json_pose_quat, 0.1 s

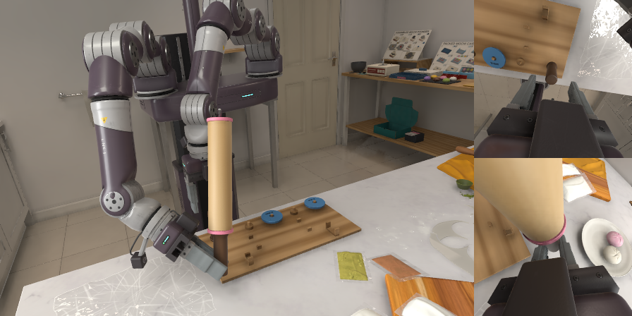R 577 -246 979, 56 57 -60, 83 -42 38, 26. L 399 -184 1014, -1 -1 -100, -7 -100 1, 67. Base. Camera 1032 -400 1387, -84 39 -37, 45 89 -9
{"right": {"position": [0.577, -0.246, 0.979], "rotation": [0.066, -0.715, -0.537, -0.443], "gripper": 0.026}, "left": {"position": [0.399, -0.184, 1.014], "rotation": [0.004, 0.999, -0.036, -0.003], "gripper": 0.067}, "base": [0.000, 0.000, 0.000]}

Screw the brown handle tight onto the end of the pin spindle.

{"right": {"position": [0.576, -0.246, 0.980], "rotation": [0.068, -0.715, -0.536, -0.443], "gripper": 0.000}, "left": {"position": [0.400, -0.182, 0.997], "gripper": 0.044}}
